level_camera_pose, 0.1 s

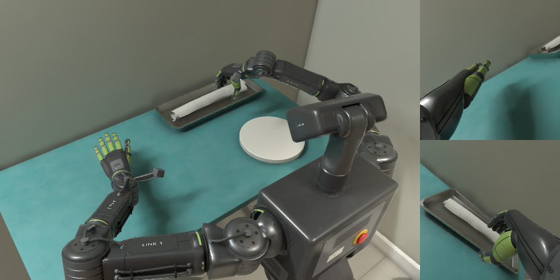R 86 853 1203, -12 98 13, -67 -18 72, 56, tips 15 11 124, 21 82 125, 4 82 125, -12 83 121, -27 85 109. L -246 939 906, -10 81 58, 42 56 -71, 29, tips 56 -104 74, 27 -144 97, 4 -153 102, -18 -145 97, -40 -123 85. Base. Camera 974, 2 67 74, 100 -3 0
R522713551488598513433482572056t500500500i500500500m500500500r500500500l500500500 L438735476490581558542556429029t500500500i500500500m500500500r500500500l500500500 B500500500

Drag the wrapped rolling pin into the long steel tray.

R521713551488598513433482572056t500499500i500501500m500501501r500501500 L438735477490581558542556429030t501500500i501500500r500501501
